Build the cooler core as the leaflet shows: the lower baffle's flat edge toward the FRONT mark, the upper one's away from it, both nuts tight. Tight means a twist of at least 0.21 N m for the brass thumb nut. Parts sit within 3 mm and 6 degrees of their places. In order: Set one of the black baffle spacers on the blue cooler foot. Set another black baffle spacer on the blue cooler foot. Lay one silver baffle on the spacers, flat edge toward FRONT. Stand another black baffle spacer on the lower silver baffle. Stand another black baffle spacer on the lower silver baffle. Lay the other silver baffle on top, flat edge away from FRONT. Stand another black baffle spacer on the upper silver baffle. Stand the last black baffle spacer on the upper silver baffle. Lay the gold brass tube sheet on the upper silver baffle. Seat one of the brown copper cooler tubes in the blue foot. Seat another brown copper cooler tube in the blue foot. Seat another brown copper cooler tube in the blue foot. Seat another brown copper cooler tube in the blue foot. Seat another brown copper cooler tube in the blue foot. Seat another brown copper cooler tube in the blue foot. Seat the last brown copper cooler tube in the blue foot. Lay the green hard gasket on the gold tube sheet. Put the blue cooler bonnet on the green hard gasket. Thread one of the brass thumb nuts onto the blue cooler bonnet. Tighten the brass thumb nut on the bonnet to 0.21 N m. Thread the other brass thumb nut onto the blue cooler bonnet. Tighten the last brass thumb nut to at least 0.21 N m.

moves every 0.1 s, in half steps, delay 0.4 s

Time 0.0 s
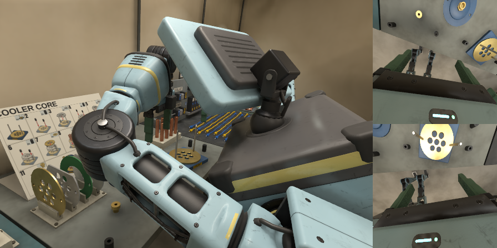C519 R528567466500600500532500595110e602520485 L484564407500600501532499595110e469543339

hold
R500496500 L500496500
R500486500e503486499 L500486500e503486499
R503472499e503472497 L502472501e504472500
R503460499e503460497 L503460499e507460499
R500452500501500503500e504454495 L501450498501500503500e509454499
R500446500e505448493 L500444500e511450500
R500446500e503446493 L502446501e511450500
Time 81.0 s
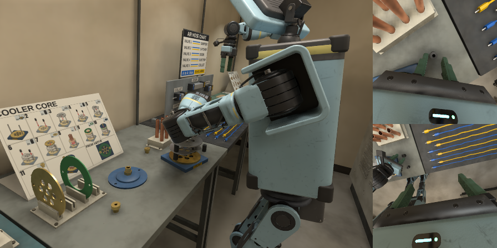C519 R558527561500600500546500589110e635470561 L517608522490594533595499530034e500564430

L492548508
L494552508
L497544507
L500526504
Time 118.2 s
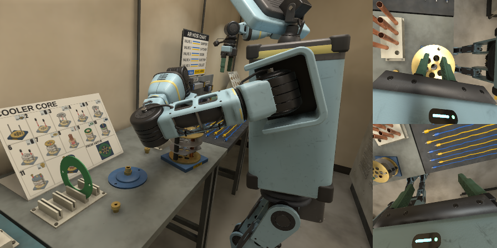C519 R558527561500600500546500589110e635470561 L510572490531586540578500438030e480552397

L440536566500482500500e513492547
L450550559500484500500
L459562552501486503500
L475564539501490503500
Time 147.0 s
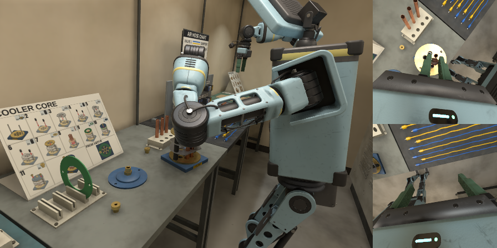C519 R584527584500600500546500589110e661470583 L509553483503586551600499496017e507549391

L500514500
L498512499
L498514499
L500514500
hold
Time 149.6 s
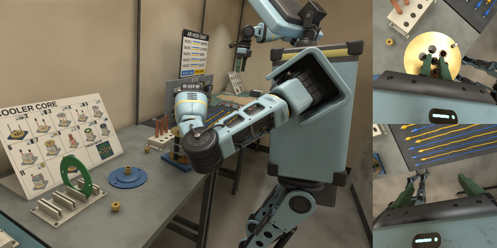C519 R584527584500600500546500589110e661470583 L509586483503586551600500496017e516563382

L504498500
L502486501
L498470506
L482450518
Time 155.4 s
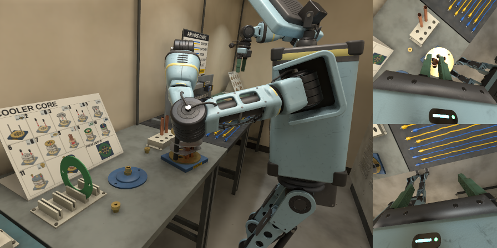C519 R584527584500600500546500589110e661470583 L500550482501586551600501496018e506547394

hold
hold
L500508500502502501500
L502516501
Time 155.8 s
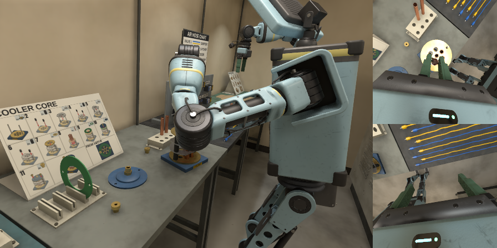C519 R584527584500600500546500589110e661470583 L504553477502586550600500496018e509549386

L502518501502500501500
L500512500
L500512500
L500514500
L500510500
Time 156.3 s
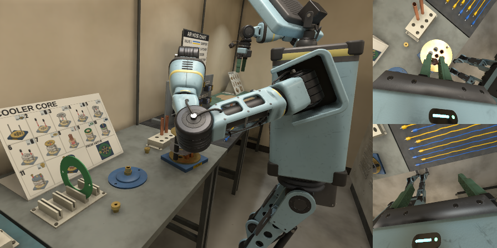C519 R584527584500600500546500589110e661470583 L504555477502586551600500495018e509550385

hold
hold
L500518500
L500542500
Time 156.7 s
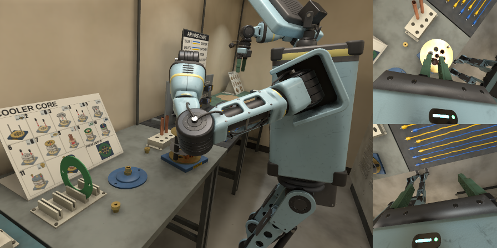C519 R584527584500600500546500589110e661470583 L504558477502586551600501495018e510552384

L500566500
L500582500
L502592501
L502586501
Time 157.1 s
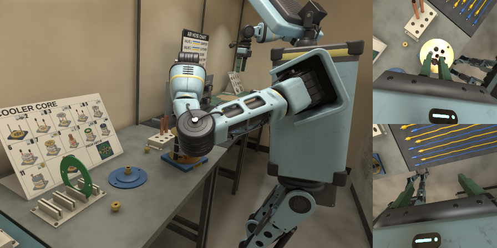C519 R584527584500600500546500589110e661470583 L504560477502586551600501495018e511552383

L501558498
L501530498
L500512500
hold
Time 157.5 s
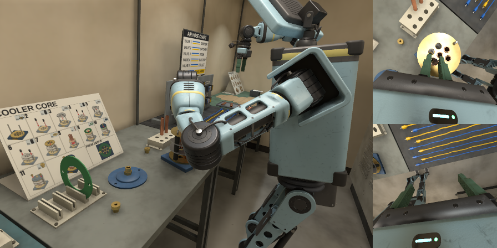C519 R584527584500600500546500589110e661470583 L504577477502586551600501495018e516560379

hold
hold
hold
L500498500500500500514
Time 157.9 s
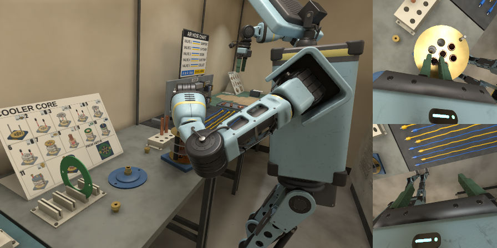C519 R584527584500600500546500589110e661470583 L504586477502586552600501495018e518563378

L500500500500500500512
hold
hold
L503500499
L500488500
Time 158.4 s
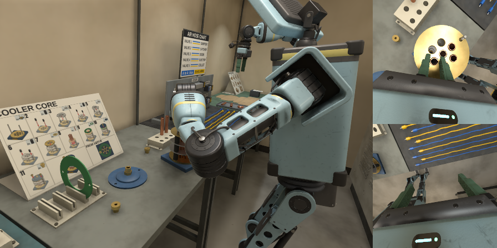C519 R584527584500600500546500589110e661470583 L503585478501586552600501496029e518563378

L497470507
L486446529
L474436552
L462442571
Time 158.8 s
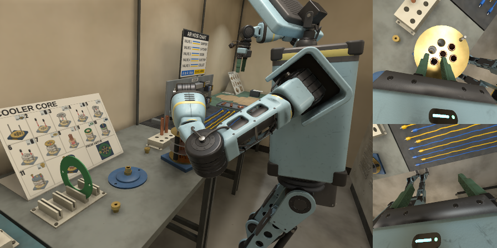C519 R584527584500600500546500589110e661470583 L504585477502586551600501495030e518563378

L457458584
L454474591
L450488594
L450500594500498500500
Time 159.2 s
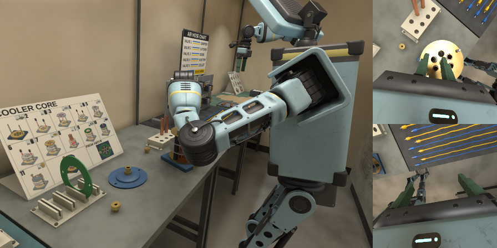C519 R584527584500600500546500589110e661470583 L500574485502586551600501495030e513560386

L450510594
L452528590500500500500
L456546586
L462562575
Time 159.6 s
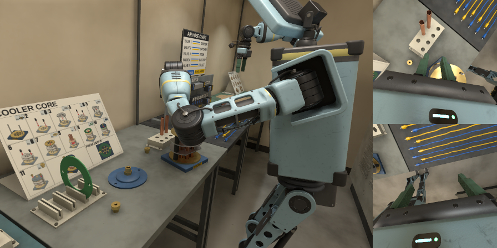C519 R584527584500600500546500589110e661470583 L490569505503586551600500495030e508555407

L470568561
L481558542
L493540523
L498522510
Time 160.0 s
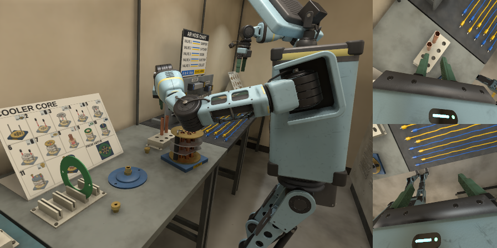C519 R584527584500600500546500589110e661470583 L480576524504586550600498495030e508552428

hold
hold
hold
L500512506499500502500
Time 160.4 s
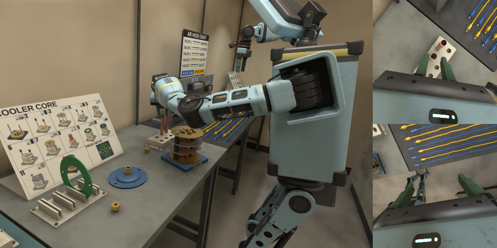C519 R584527584500600500546500589110e661470583 L477587533504586551600499495030e512552438

L497524514
L498528516
L499520513
L501512507
hold
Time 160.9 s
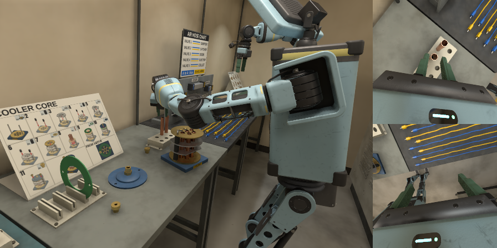C519 R584527584500600500546500589110e661470583 L477588533503586551600500495030e512553439

hold
hold
L500500500498498499479
hold
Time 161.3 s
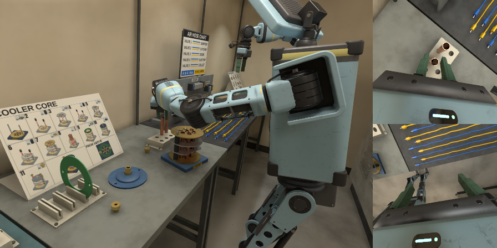C519 R584527584500600500546500589110e661470583 L477592536503586550600500495030e514553442

L500498500500500500500
hold
L500492500
L500476500
L500450500
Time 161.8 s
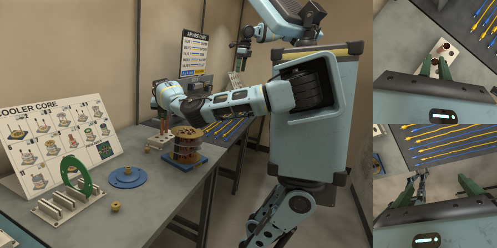C519 R584527584500600500546500589110e661470583 L477593536503587550600499496018e514553442

L500422500
L500404500
L500394500e483444504
L510400487
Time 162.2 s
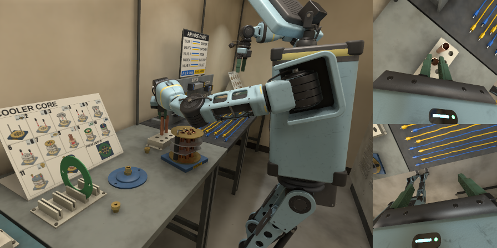C519 R584527584500600500546500589110e661470583 L477590536503586550600500496018e514552442

L523412466
L537434442
L549462423
L558480411
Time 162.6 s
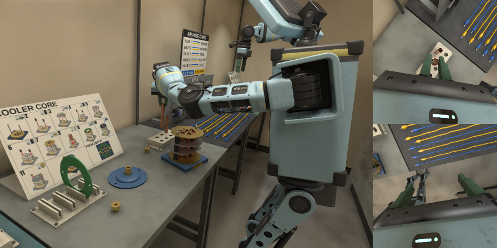C519 R584527584500600500546500589110e661470583 L477571536502586550600500496018e511543443

L560484408
L560484408
L561484410
L560486412e500512420
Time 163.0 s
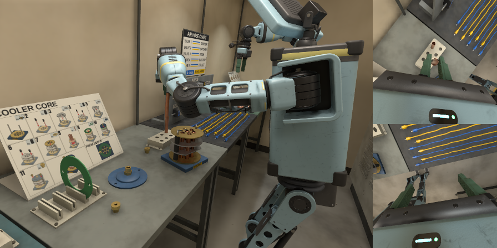C519 R584527584500600500546500589110e661470583 L484556524502586550600500496018e506543432

L557490415
L546500430
L528516459
L511520483501502498500
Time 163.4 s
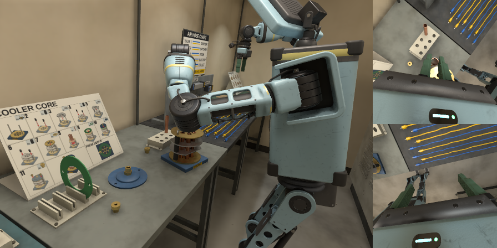C519 R584527584500600500546500589110e661470584 L497552505501586551600501496018e505548414

hold
L500502500
hold
hold
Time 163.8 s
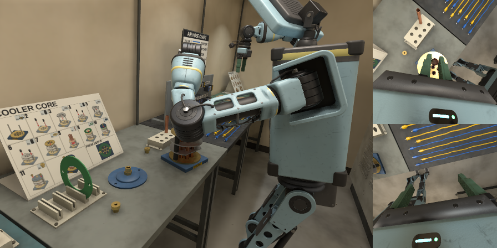C519 R584527583500600500546500589110e661470583 L506552490502586550600500496018e506550401

L502510501500498500500
L502518501
L501518498
L501514498
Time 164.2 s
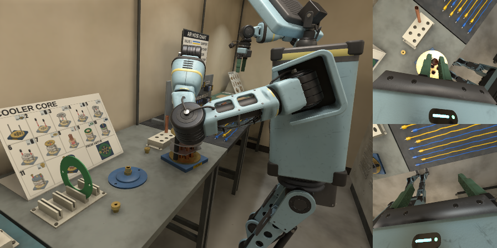C519 R584527584500600500546500589110e661470583 L507553490503586551600500495018e507551400

L500514500
L500514500
hold
L500502500
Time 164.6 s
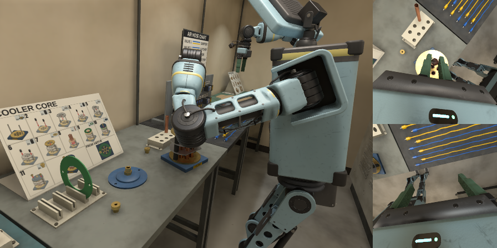C519 R584527584500600500546500589110e661470583 L507556490502586551600500496018e507553399

hold
hold
L500518500
L500540500
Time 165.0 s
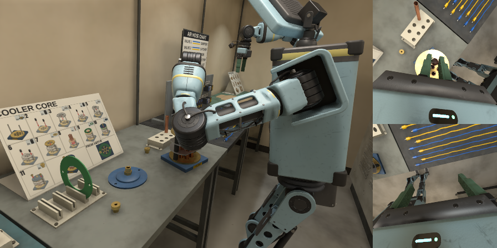C519 R584527584500600500546500589110e661470583 L507559490502586551600500496018e508554398

L500566500
L501582498
L503590499
L503584499
L501560498
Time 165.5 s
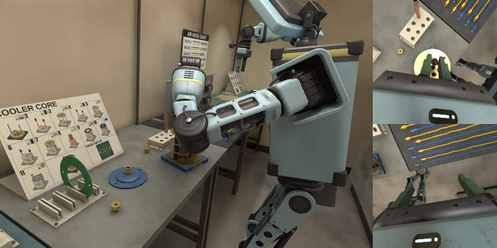C519 R584527584500600500546500589110e661470583 L507565490502586551600500496018e509556397

L501532498
L501512498
hold
hold
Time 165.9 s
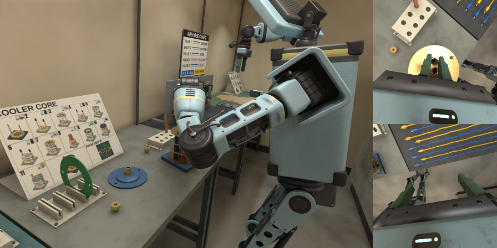C519 R584527584500600500546500589110e661470583 L507583490501586551600501496018e515565392

L501500498498500499515
L501500498498500499512
hold
hold
L505496498
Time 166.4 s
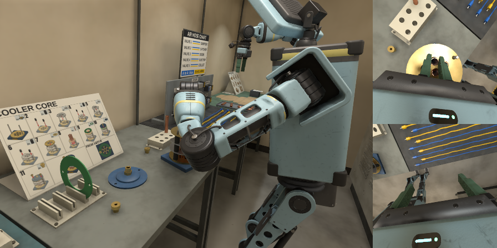C519 R584527584500600500546500589110e661470583 L507586490502586551600500496018e516566391

L504484502
L501468507
L492446525
L478434547
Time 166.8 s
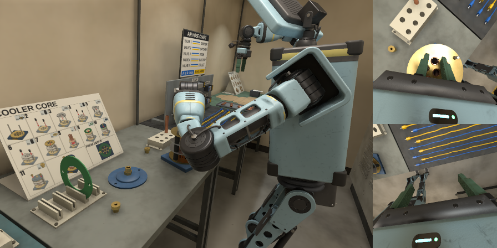C519 R584527584500600500546500589110e661470583 L506586490501586551600500497029e516566391

L465440568
L460456581
L457472588
L454486591
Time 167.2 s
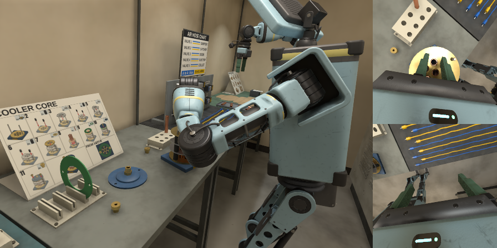C519 R584527583500600500546500589110e661470583 L506579492502586551600500496030e513564395

L453500593
L454512591
L456528586502500501500
L460546581
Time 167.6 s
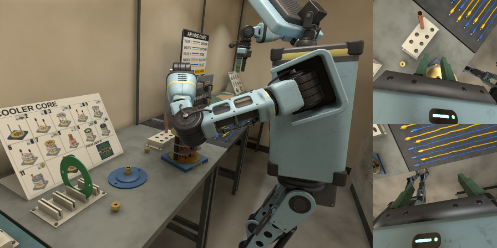C519 R584527584500600500546500589110e661470583 L498569509503586550600499496030e508557414

L467562571
L474566558
L483556541
L493538523
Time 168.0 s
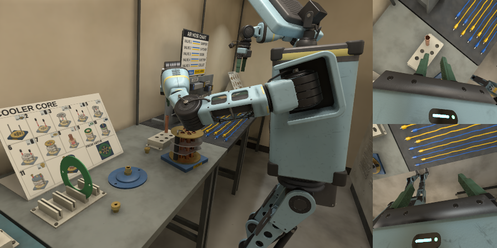C519 R584527584500600500546500589110e661470583 L488572529504586550600498495030e510551433

L498520510
hold
hold
hold
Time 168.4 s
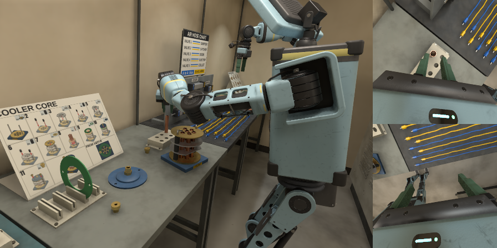C519 R584527584500600500546500589110e661470583 L483585541504586550600498495030e515550446

hold
L498500499
hold
L498500499
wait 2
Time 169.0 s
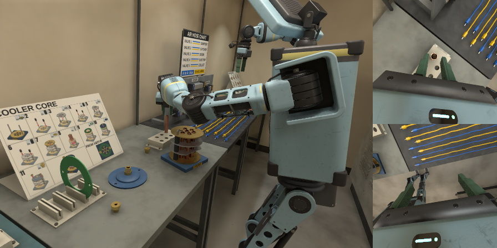C519 R584527584500600500546500589110e661470583 L482587543503586551600499496030e516551447

L501512507
L500522515497500501500
L501526518
L500520515
hold
L500504500
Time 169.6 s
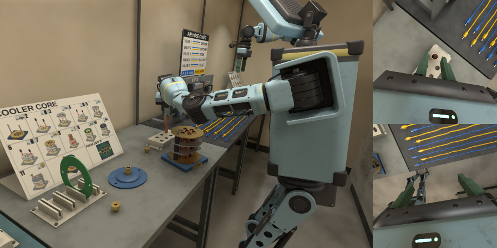C519 R584527584500600500546500589110e661470583 L482588543503586551600499496030e516551448

hold
hold
L499500502500500500479
hold
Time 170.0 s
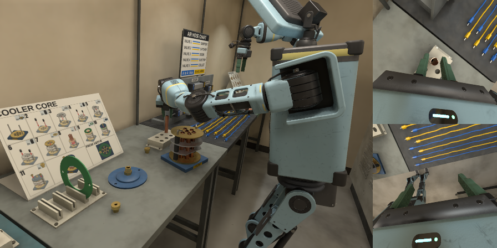C519 R584527584500600500546500589110e661470583 L482592546503587550600499496030e518551451

hold
hold
L500496500
L500484500
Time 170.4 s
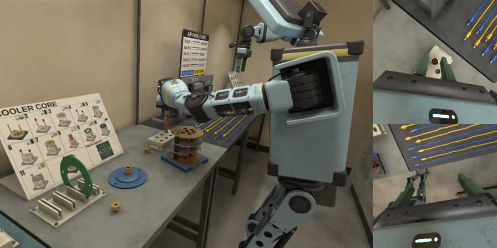C519 R584527584500600500546500589110e661470583 L482593546503587550600499496027e518551451

L500466500
L500438500
L500414500
L501398498
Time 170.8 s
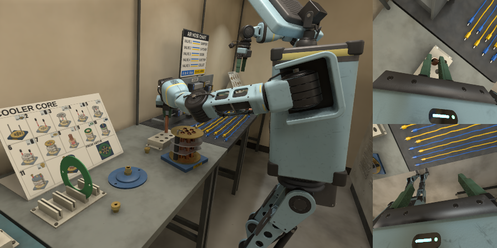C519 R584527584500600500546500589110e661470583 L482592546503587550600499496018e518551451

L502400494
L507406477e476462479
L515420452
L522448425
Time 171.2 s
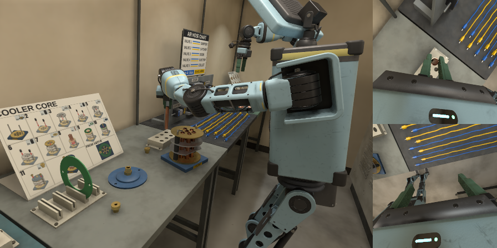C519 R584527584500600500546500589110e661470583 L482577546502587550600500496018e516546451

L528472406
L531488398
L533488399
L533488399
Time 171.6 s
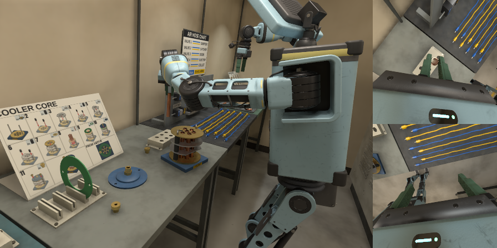C519 R584527584500600500546500589110e661470584 L484558539502587550600500496018e511538447

L533488399
L533488399501502498500
L531488398
L530492400
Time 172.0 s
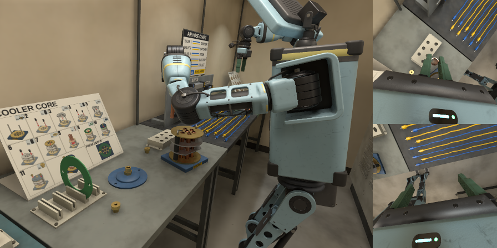C519 R584527584500600500546500589110e661470584 L491554517502586550600500496018e506545428

L528498410499500497500
L521510439
L510520470
L504518491
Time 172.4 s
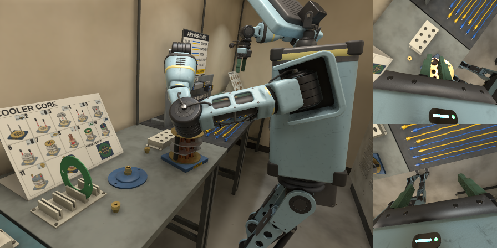C519 R584527584500600500546500589110e661470584 L498551495502586551600500496018e505550409

hold
hold
hold
L502508501
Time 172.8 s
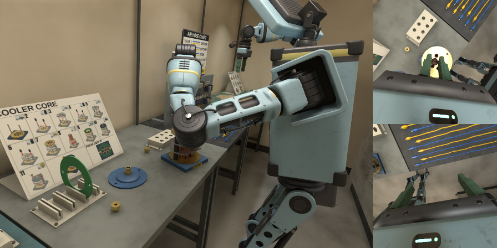C519 R584527584500600500546500589110e661470584 L501553484503586550600499496018e507552396

L504514502501500503500
L502516501
L500512500
L500514500
L500514500
